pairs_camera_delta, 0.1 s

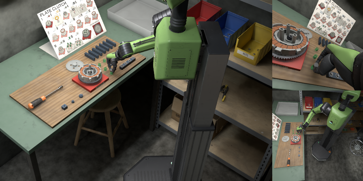R -141 -124 2181, -7 74 67, -59 -57 57, 5, tips 15 32 124, 16 61 125, 6 44 68, -10 42 60. Base. Camera 2317, 4 -73 -69

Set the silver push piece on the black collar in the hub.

position x=+0 y=-3 z=-3 rotation rx=-0.1 ry=+1.3 rz=+1.2 grip=-5 thumb thumb_x=+1 thumb_y=+6 thumb_z=-2 index index_x=+1 index_y=-5 index_z=-2 middle middle_x=+0 middle_y=+0 middle_z=+1 ring ring_x=+0 ring_y=+0 ring_z=+0 | base forward=+0 left=+0 turn_left=+0.0
